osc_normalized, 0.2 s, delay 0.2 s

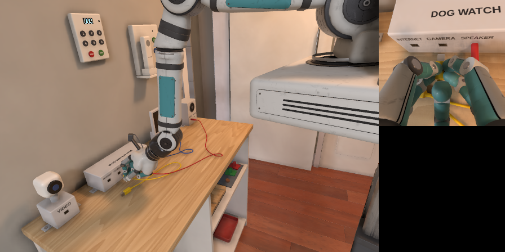R 627 277 42, 66 36 -66, -35 -63 -69, 13, tips 0 -12 144, 15 -5 147, 8 6 142, 13 -17 94, -14 -7 147. Base. Camera -38 570 512, 67 -63 -39, -71 -70 -9

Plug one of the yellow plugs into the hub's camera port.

[0.033, 0.010, 0.004, 0.012, -0.007, -0.014, 0.87, 0.000, 0.000, 0.000, 0.000, 0.000, 0.000, 0.000, 0.000, 0.000, 0.000, 0.000, 0.000, 0.000, 0.000, 0.000, 0.000, 0.000, 0.000]
